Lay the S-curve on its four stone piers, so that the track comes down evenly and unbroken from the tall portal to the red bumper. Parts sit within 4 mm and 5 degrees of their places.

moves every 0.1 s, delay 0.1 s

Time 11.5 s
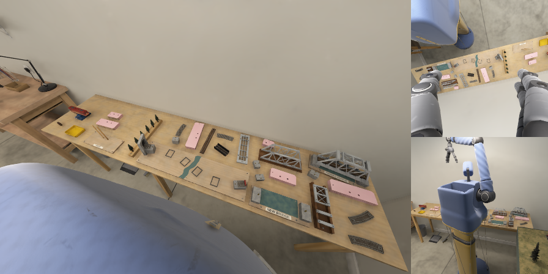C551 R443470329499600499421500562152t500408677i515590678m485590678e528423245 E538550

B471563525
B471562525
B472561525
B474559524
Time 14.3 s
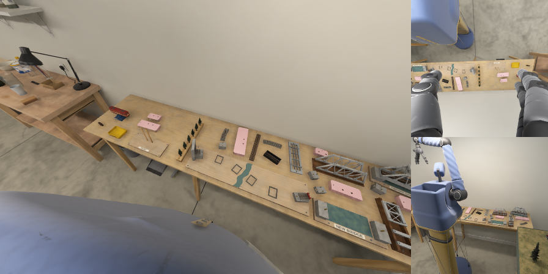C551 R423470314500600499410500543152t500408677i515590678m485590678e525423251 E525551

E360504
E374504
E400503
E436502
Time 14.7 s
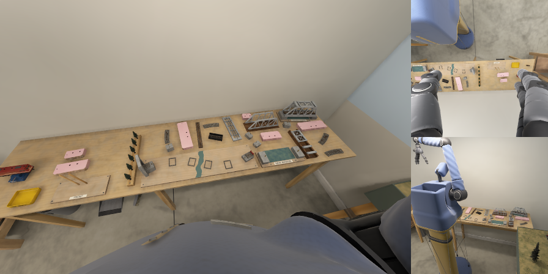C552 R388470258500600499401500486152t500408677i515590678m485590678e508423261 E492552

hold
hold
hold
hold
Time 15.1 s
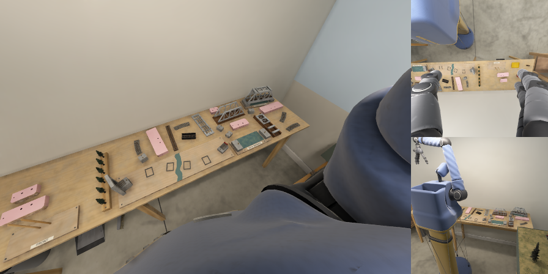C553 R385470233500600499406500465152t500408677i515590678m485590678e501423262 E479552

hold
hold
R504499503497504501500t500502500i500498500m500498500
R508500509494509502500t500511500i500489500m500489500
R512499516491513503500t500512500i500488500m500488500
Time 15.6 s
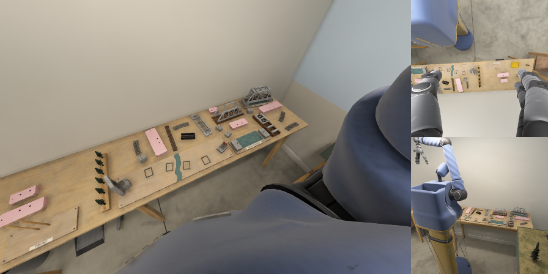C553 R385470234499600496405498469152t500410677i515589678m485589678e502422263 E479552

R515499520488516503500t500510499i500489499m500489499
R517498525486520503500t500508499i500490499m500490499
R518499529484522503500t500507500i500489500m500489500
R519499531482523503500t500506500i500488500m500488500
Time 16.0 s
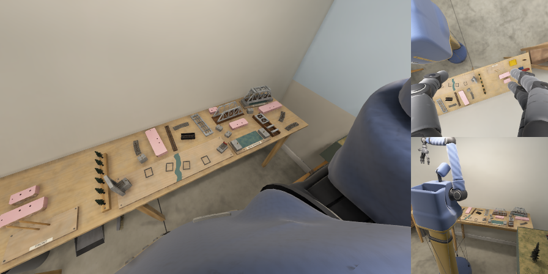C553 R391470243492598479401491496126t500424676i515573678m485573678e514418269 E479552

R518499532482524502500t500506500i500488500m500488500
R517500534482524501500t500507500i500488500m500488500
R516500534482523500500t500508500i500488500m500488500e544503542
R515501535482522500500t500509500i500488500m500488500e547509554
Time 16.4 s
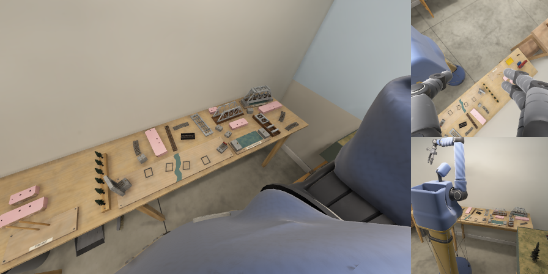C553 R397470258479589459406493533104t500432677i515558678m485558678e533416281 E479552

R515501538482522499500t500509500i500488500m500488500e547513556
R516502540483523498500t500509500i500488500m500488500e545517553
R516502540484523496500t500509500i500495500m500495500e543519547
R515503541486523495500t500509500i500495500m500495500e539517536
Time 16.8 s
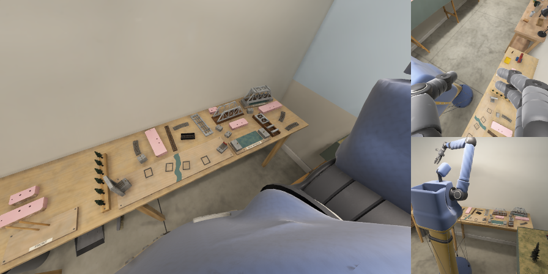C553 R404470275465576446422508562079t500443677i515544678m485544678e552421303 E479552

R515504542488523493500t500511500i500497500m500497500
R515505542489523491500t500512500
R515505543490523491500t500506499i500494499m500494499e532516524
R515507546490523490500t500502500i500499500m500499500e531517522
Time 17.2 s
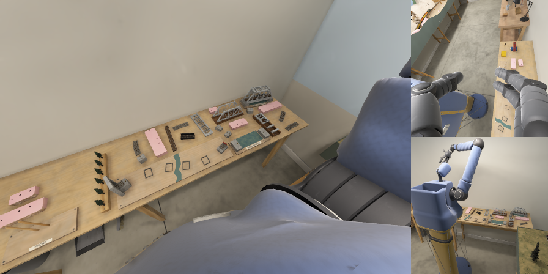C553 R411472294454570446450529581063t500456677i515541678m485541678e568428316 E479552

R516508547490523490500t500506499i500496499m500496499
R516509546490523490500t500502500i500501500m500501500e527514513
R516510545491523491500e527515515
R516511544491523491500i500502501m500502501
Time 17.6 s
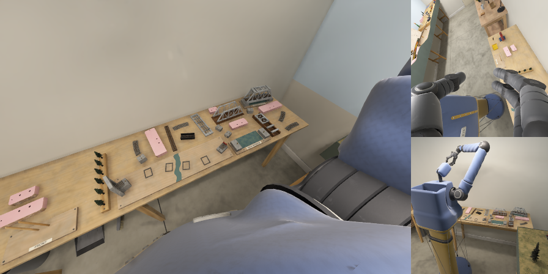C553 R418476315446569452484548586056t500459676i515538677m485538677e580435324 E479552

R516512544490523491500e524515512
R516513544490523492500e523518515
R516514545490523492500
R517515544490523492500
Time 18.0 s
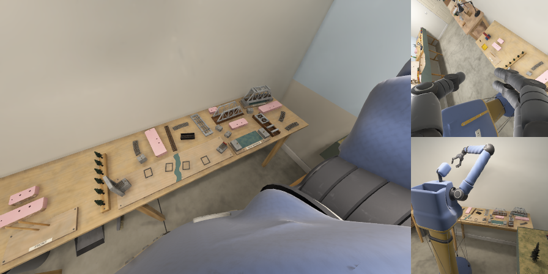C553 R425483336440569460519562576059t500459676i515540678m485540678e590442330 E479552

R517516543489523493500e521518513
R518517542489523493500e521520515
R519519543489523494500e519517510
R519520542489523494500
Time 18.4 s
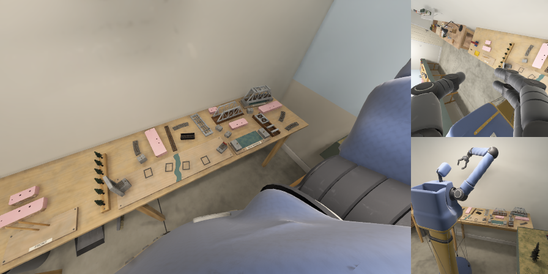C553 R433490356435569469549570553059t500459676i515540678m485540678e599450335 E479552

R519521541489523495500
R519521540489522495500e518520511
R520522540489522496500e518524515
R521524540488523496500
